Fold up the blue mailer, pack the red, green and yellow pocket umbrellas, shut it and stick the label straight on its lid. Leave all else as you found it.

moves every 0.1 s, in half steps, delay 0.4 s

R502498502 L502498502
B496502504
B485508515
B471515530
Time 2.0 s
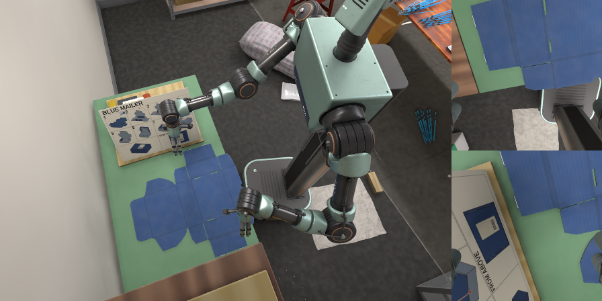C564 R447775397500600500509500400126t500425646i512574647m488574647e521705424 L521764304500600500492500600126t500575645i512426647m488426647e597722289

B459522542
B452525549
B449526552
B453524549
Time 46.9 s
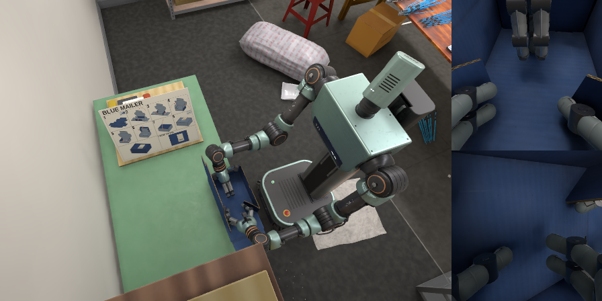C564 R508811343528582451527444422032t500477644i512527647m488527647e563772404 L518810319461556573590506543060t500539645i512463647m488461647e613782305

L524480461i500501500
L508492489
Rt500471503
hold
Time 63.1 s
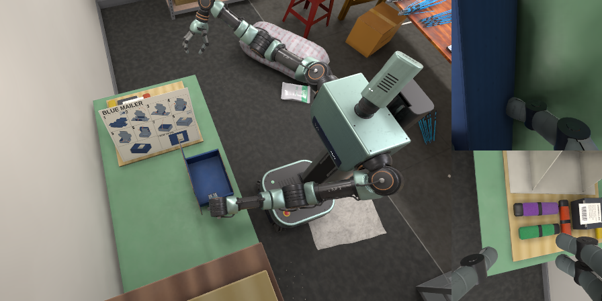C564 R464740504469587461413458474057t500462645i512536647m488536647e547721494 L492814326493596525532526409002t500489638i512470647m488470647e575756322

Lt500483487m500522494
hold
R505498497
hold
hold
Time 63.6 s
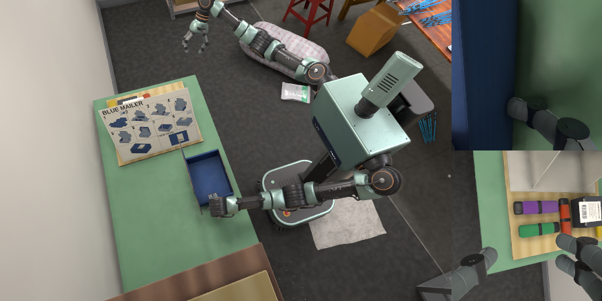C564 R464740504469587462413458474057t500462645i512536647m488536647e547721493 L492814326493596525532526409002t500489638i512470647m488470647e575756322

hold
R510512501503494496500 Lt500489492i500515497m500514497
R520532505505484493500 L504500501t500498499i500503500m500502500
R535564509510468489500 L504494501t500501500i500499500m500499500
R548592515512456487500 L504488499t500502500i500497500m500497500
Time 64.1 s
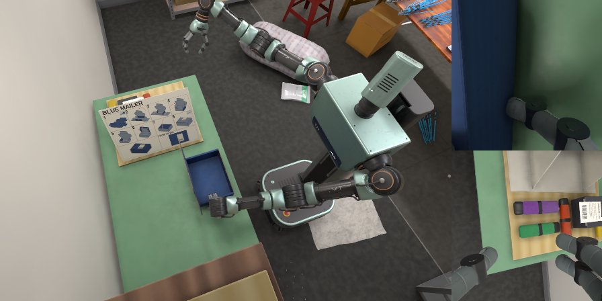C564 R464740504469587462413458474057t500462645i512536647m488536647e547721494 L492814326493596525532526409002t500489638i512470647m488470647e575756322

R560608518516448484500 L505480497t500503500i500496500m500497500
R564612517520444485500 L505470497t500510502i500494500m500494500
R567614515525442483500 L505462495t500532504i500485499m500485499
R569614514525442483500 L505452491t500537506i500489499m500488499
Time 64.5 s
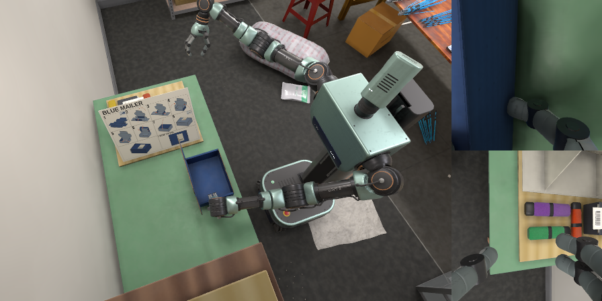C564 R467748505478590462415463462057t500462645i512536647m488536647e547722493 L492814326494597525532526409004t500490639i512469647m488468647e575756322

R565606511524446485500 L506438487i500495499m500495499
R559594510522454489500 L510426483504498501500i500503500m500503500
R543566508515468494500 L522424471516488500500t500506499i500506500m500507500
R528536504508480497500 L538432457530474502500i500507500m500508500
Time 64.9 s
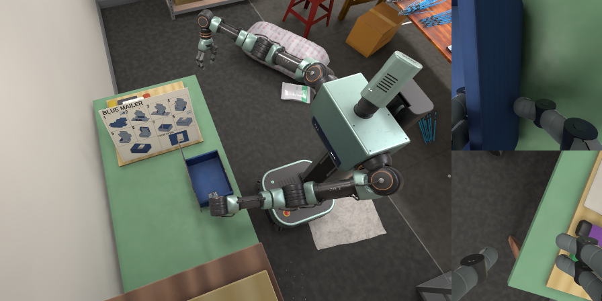C564 R481772509503596472435481427057t500462645i512536647m488536647e551730494 L492808326494597525532526409022t500501641i512462647m488462647e575757322

R514514500504490499500 L559452441544462506500i500507500m500508500
L574472431553456509500i500508500m500507500
L589480427555454514500i500507500m500506500
L599478429550456515500
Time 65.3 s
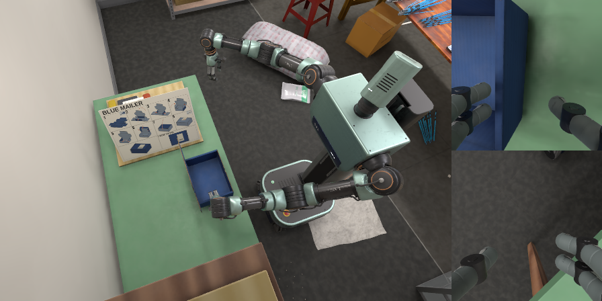C564 R492793512519598490462498408057t500462645i512536647m488536647e559737497 L494794322492595530536531412055t500531645i512458647m488458647e575757320

L604478432544460516500
L597478439536468515500
L591480444530472514500
L581480451526476514500
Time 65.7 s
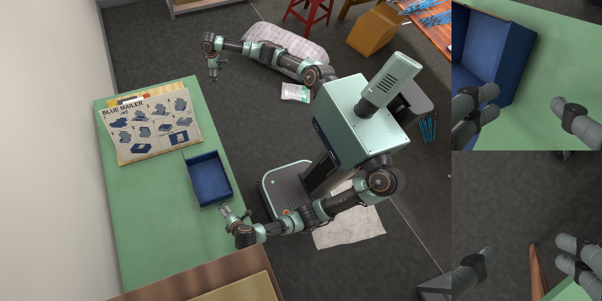C564 R494795512520598493466500406057t500462645i512536647m488536647e560738497 L508786309473579555555560442048t500532645i512466647m488466647e593771301

L575482456522480513500
L568484459518482513500
L559486464514484512500
L548488470511488510500
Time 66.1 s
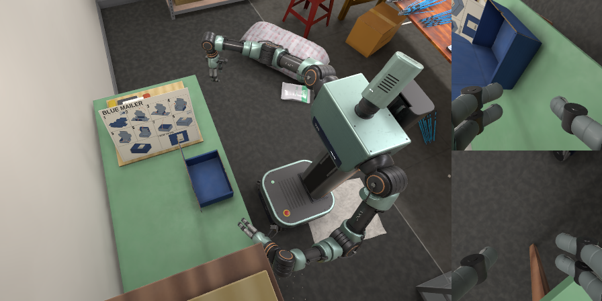C564 R494795513520598492466500406057t500462645i512536647m488536647e560738497 L528781295450559564559577475046t500532645i512469646m488468647e629774277

L531492482507492507500
L513496492
hold
hold
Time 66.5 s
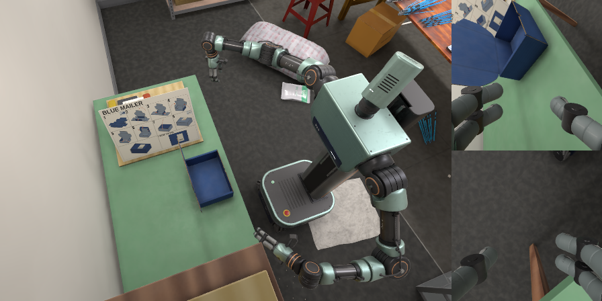C564 R494795512520598492466500406057t500462645i512536647m488536647e559738497 L542777287437545563554584494046t500532645i512469646m488469647e658754259

hold
hold
hold
L506496499
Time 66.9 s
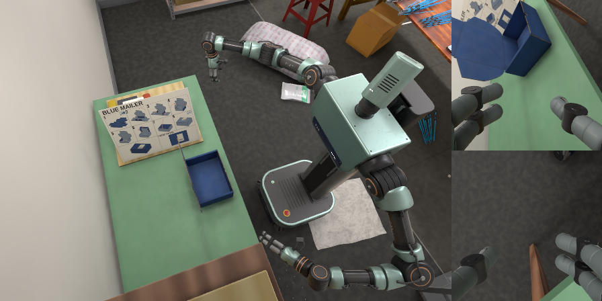C564 R494795512520598493466500406057t500462645i512536647m488536647e559738497 L546776284433541562551586498046t500532645i512469646m488469647e664743254

R504496503 L508496499
hold
hold
hold
B500499501
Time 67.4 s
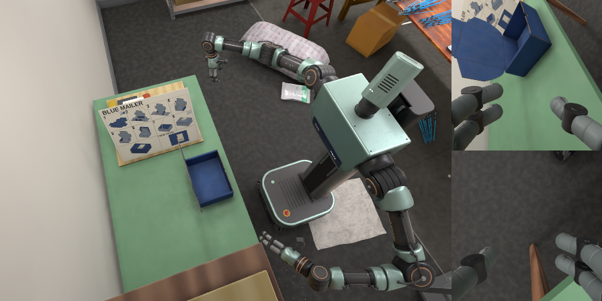C564 R494795512520598493466500406057t500462645i512536647m488536647e559738497 L546776284433541562551586498046t500532645i512469646m488469647e664742253

B498495505
B494487514
R502500502 B490477524
B487468532
B484460540
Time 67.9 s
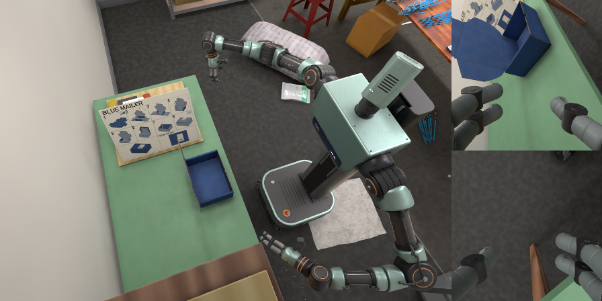C564 R494795513520598493466500406057t500462645i512536647m488536647e560738497 L546776284433541562551586498046t500532645i512469646m488469647e664740253

B481453548
B480447554
B479443558
B477439562
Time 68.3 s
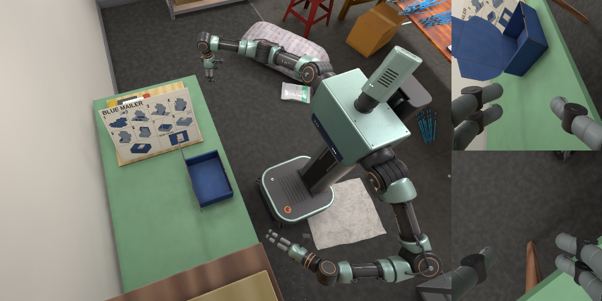C564 R487794512520598494472500404057t500462645i512536647m488536647e553738501 L554776287430541558551586502046t500532645i512469646m488469647e673740264

B476436565
B476436566
B477437565
B477437564
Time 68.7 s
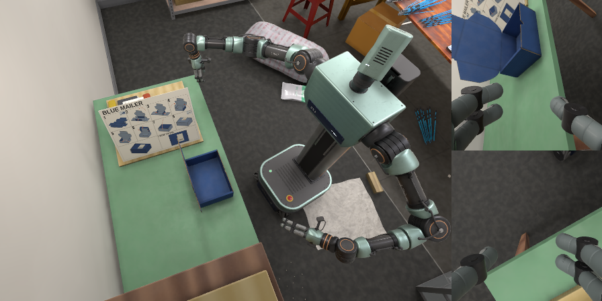C564 R468794511521598497488500401057t500462645i512536647m488536647e536738510 L570776300421541546550586510046t500532645i512469646m488469647e691740295

B478440560
B480446555
B482452550
B483458544
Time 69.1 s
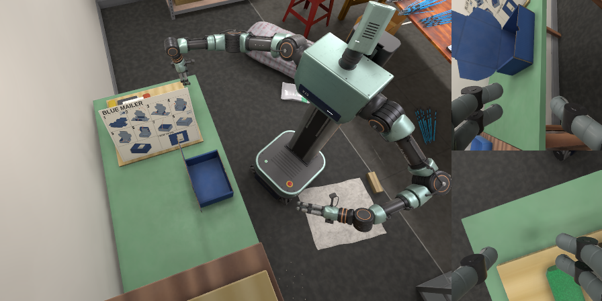C564 R446795506521598501507500400057t500462645i512536647m488536647e512738517 L588776318414541530548586519046t500532645i512469646m488469647e707741338

B486466535
B489475527
B493484517
B497493508
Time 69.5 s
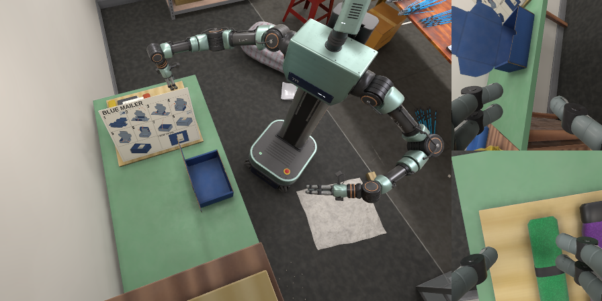C564 R428795497521598505524499403057t500462645i512536647m488536647e491738520 L599775337410541515544586527046t500532645i512469646m488469647e714741376

hold
hold
hold
hold
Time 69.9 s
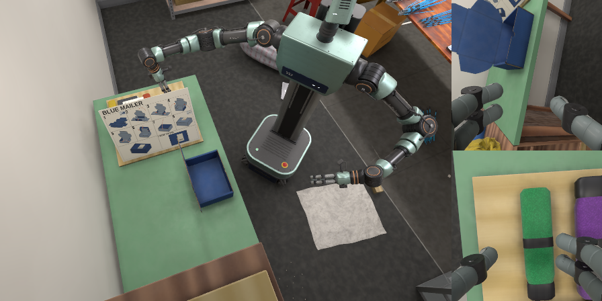C564 R420795492520598506532499405057t500462645i512536647m488536647e481738520 L603775347409541507541586531046t500532645i512469646m488469647e715741395

hold
hold
hold
hold
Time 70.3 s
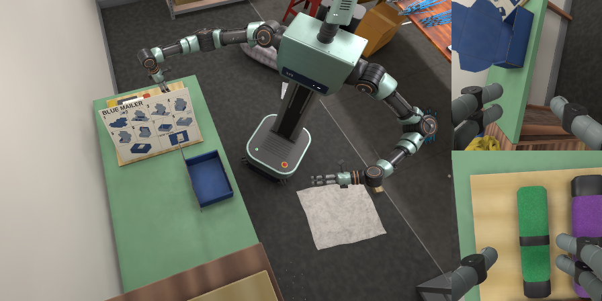C564 R420795491520598507533500405057t500462645i512536647m488536647e481738520 L604776346409541507541586531046t500532645i512469646m488469647e715741396

R503508494
R504520488
R506536487500498500500
R506546487
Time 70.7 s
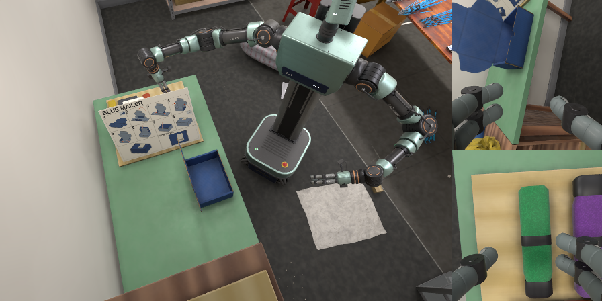C564 R420795491520598507533500405057t500462645i512536647m488536647e481738520 L604776346409541507541586531046t500532645i512469646m488469647e715740396

R503546492
R502542498
R502532500
R502524502
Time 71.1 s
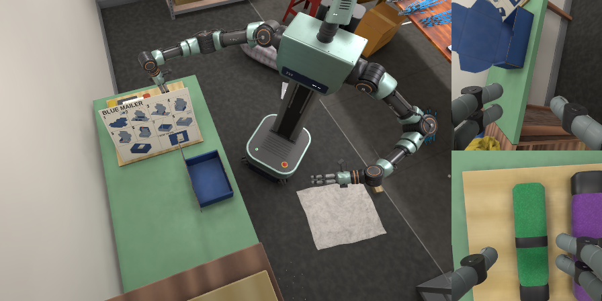C564 R420799489520598507533500406057t500462645i512536647m488536647e481741517 L604776346409541507541586531046t500532645i512469646m488469647e715740396

R502514502
hold
hold
Rt500504500i500496500m500496500
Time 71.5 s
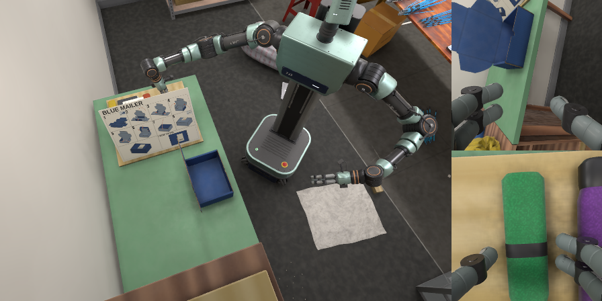C564 R420809488520598507533500406057t500462645i512536647m488536647e482745514 L604776346409541507541586531046t500532645i512469646m488469647e715740396

Rt500512500i500488500m500488500
Rt500512500
Rt500512500i500488500m500488500
Rt500501500i500499500m500495500
Rt500510497i500492498m500493498
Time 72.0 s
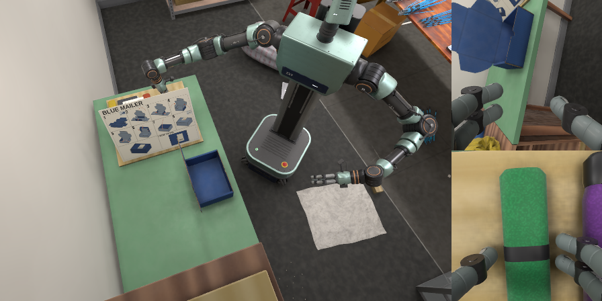C564 R420811488520598507533500406056t500463645i512536647m488536646e482746513 L604776346409541507541586531046t500532645i512469646m488469647e715740396

Rt500521492i500485495m500485495
Rt500529488i500479493m500479493
R502496500
R502490500i500478493m500478493
R500480502
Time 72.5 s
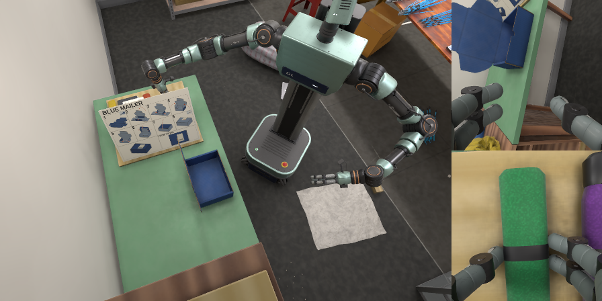C564 R420811488520598507533500406040t500471646i512528647m488528647e482746513 L604776346409541507541586531046t500532645i512469646m488469647e715740396

R500458502498506500500
R498436500494512499500
R491408495484524496500
R484386486477538493500
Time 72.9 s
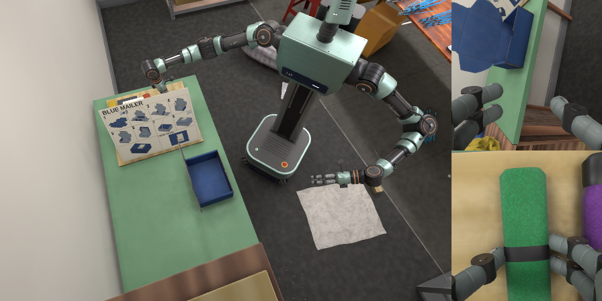C564 R420810488520598507534500406038t500473645i512527647m488527647e482746513 L604776346409541507541586531046t500532645i512469646m488469647e715740396

R473370476471546494500
R466366467468546496500
R463360461466544497500
R466362455466540499500
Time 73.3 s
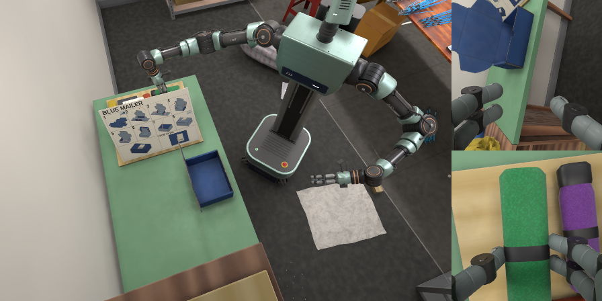C564 R418795487522597497521492402038t500473645i512527647m488527647e481740517 L604776346409541507541586531046t500532645i512469646m488469647e715740396

R475368450472534500500
R488372442476530501500
R510380425482528502500
R536398412490526501500
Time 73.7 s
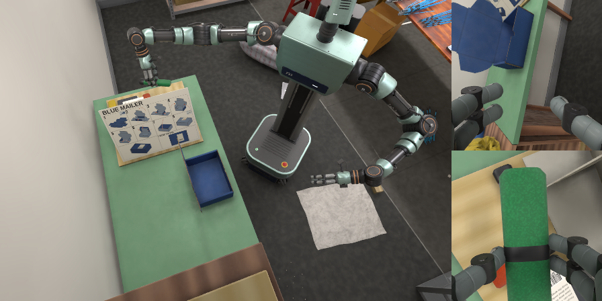C564 R411766478519592467488469406038t500473645i512527647m488527647e476728517 L604776346409541507541586531046t500532645i512469646m488469647e715740396

R562428400498524498500
R580456390503522494500
R592482388505522493500
R598502388505522493500
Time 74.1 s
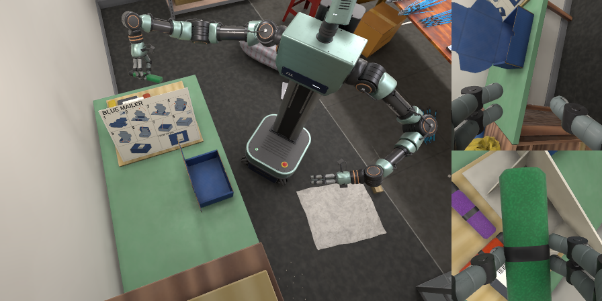C564 R409740464508586450468455417038t500473645i512527647m488527647e474722514 L604776346409541507541586531046t500532645i512469646m488469647e715740396

R600520391503522492500
R597530396499522492500
R597540398497524492500
R595546400497524492500
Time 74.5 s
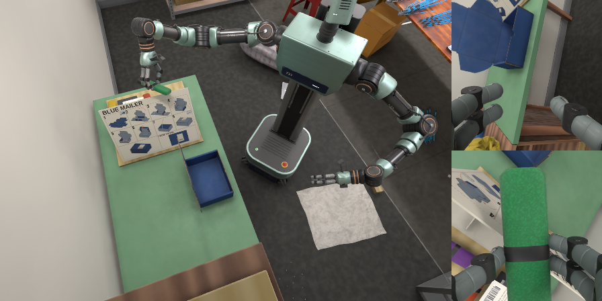C564 R426733440503587451453458422038t500473645i512527647m488527647e474727510 L604776346409541507541586531046t500532645i512469646m488469647e715740396

R595554398495526489500
R591558397496526487500
R587562399496526485500
R580564402498524484500
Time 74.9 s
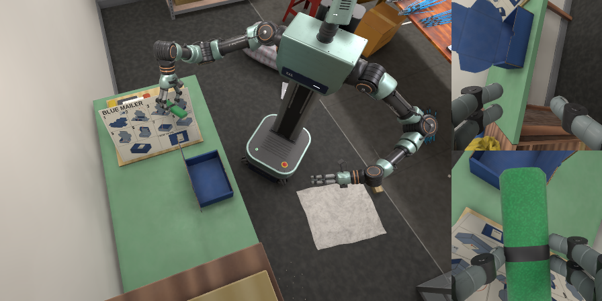C564 R446740417499587451438461432038t500473645i512527647m488527647e478739498 L604776346409541507541586531046t500532645i512469646m488469647e715740396

R574570399504522484500
R569574394510522483500
R559578393518522484500
R550582398524522485500
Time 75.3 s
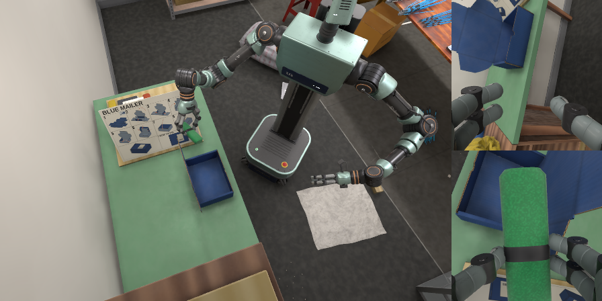C564 R465754394498586449423466446038t500473645i512527647m488527647e491756477 L604776346409541507541586531046t500532645i512469646m488469647e715740396

R535580420528518488500
R520576442528514488500
R511564463526512489500
R504548482519510493500
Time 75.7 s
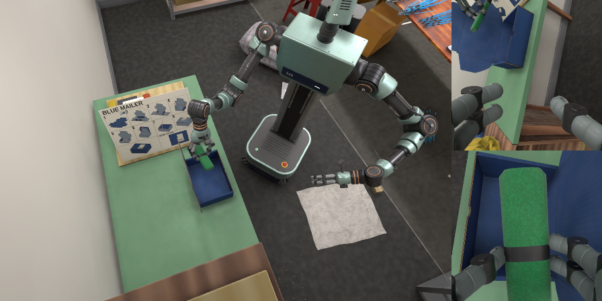C564 R478771371501591459411482458038t500473645i512527647m488527647e511762453 L604776346409541507541586531046t500532645i512469646m488469647e715740396

R499526496510506497500
R497508504
hold
hold
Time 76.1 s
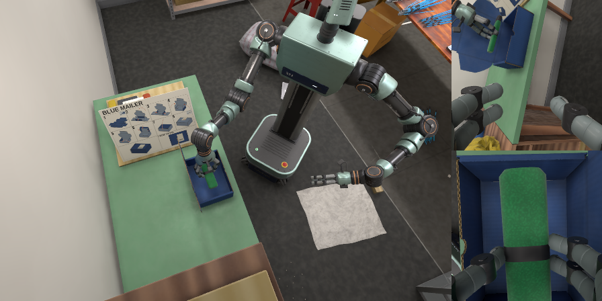C564 R483787359506597478406498465038t500473645i512527647m488527647e518753439 L604776346409541507541586531046t500532645i512469646m488469647e715740396

hold
hold
R498498502
R495498503
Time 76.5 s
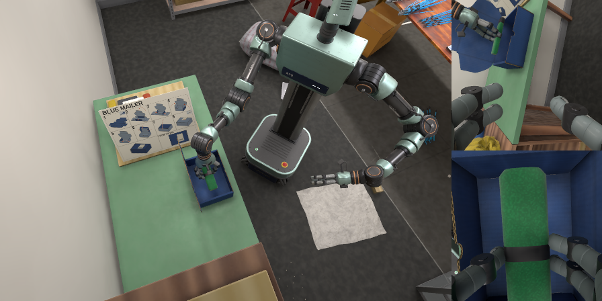C564 R483789359507598481406500467038t500473645i512527647m488527647e518750437 L604776346409541507541586531046t500532645i512469646m488469647e715740396

hold
hold
R500500502
R500510502
R499526504500500502500
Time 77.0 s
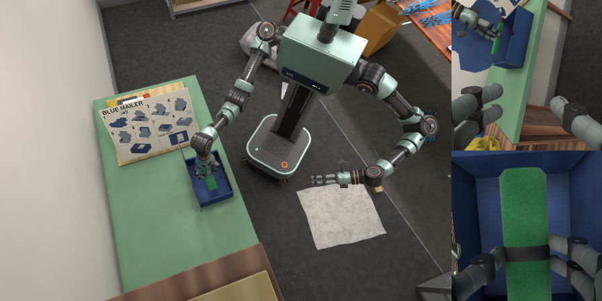C564 R482790359507598480406500467038t500473645i512527647m488527647e518750437 L604776346409541507541586531046t500532645i512469646m488469647e715740396

R499548504497500504500
R499566504495500505500
R499572504
R499566504497500504500
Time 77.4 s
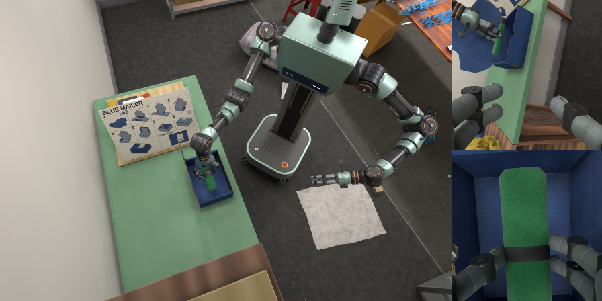C564 R482791359506598480406500467038t500473645i512527647m488527647e518750437 L604776346409541507541586531046t500532645i512469646m488469647e715740396

R499552504497500504500
R501538504
R500520502
R499510504
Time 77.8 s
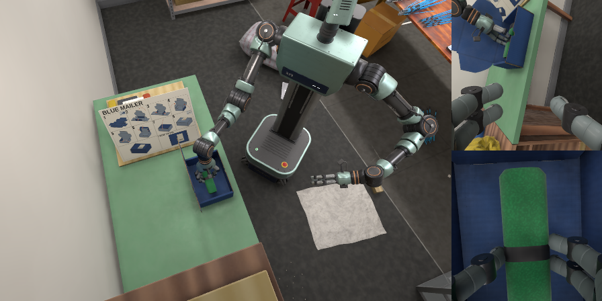C564 R482806359504598479406496467038t500473645i512527647m488527647e520755440 L604776346409541507541586531046t500532645i512469646m488469647e715740396

R499504504t500526490i500477492
hold
hold
R500498502
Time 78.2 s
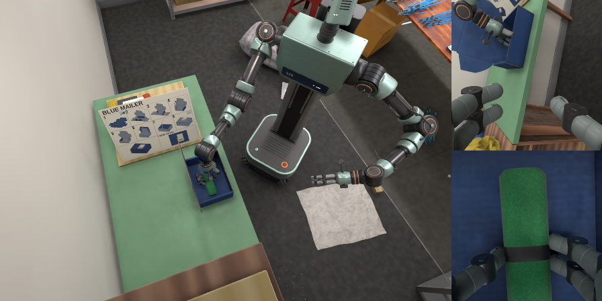C564 R482813359502597478406495467038t500473645i512527647m488528647e521756441 L604776346409541507541586531046t500532645i512469646m488469647e715740396

hold
hold
hold
hold
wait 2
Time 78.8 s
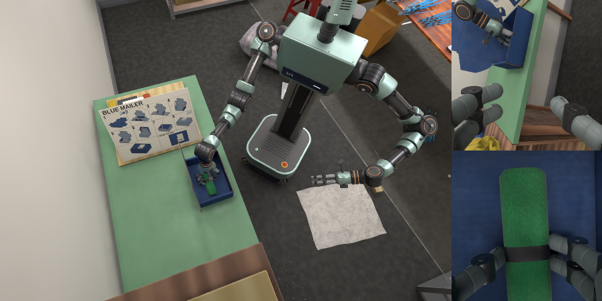C564 R482813359502598478406495467038t500473645i512527647m488528647e521756441 L604776346409541507541586531046t500532645i512469646m488469647e715740396

hold
Rt500518494i500483495m500484495
Rt500505499i500495499m500495499
Rt500499500i500501500m500501500
Rt500498500i500502500m500502500
Rt500497500i500503500m500503500
Rt500496500i500504500m500504500
Rt500492500i500507500m500507500
hold
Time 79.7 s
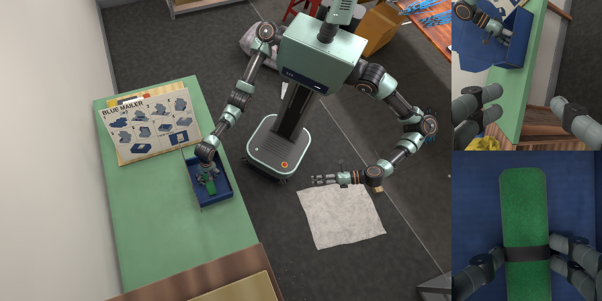C564 R482813359502598478406495467041t500471645i512529647m488529647e521756441 L604776346409541507541586531046t500532645i512469646m488469647e715740396

Ri500504500m500504500
hold
R499496504
R499488504
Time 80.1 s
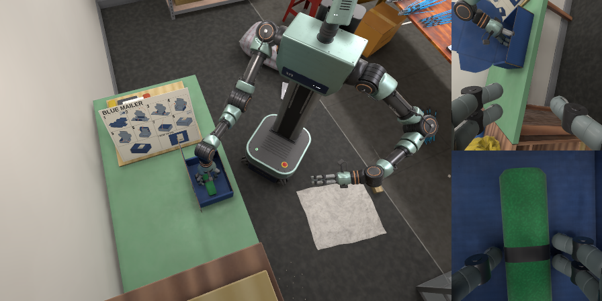C564 R482813359502598478406495467052t500465645i512534647m488534647e521756441 L604776346409541507541586531046t500532645i512469646m488469647e715740396

R499476506500500502500
R501450510497498504500
R502424516493496507500
R498410532490492513500
R492406545490490517500
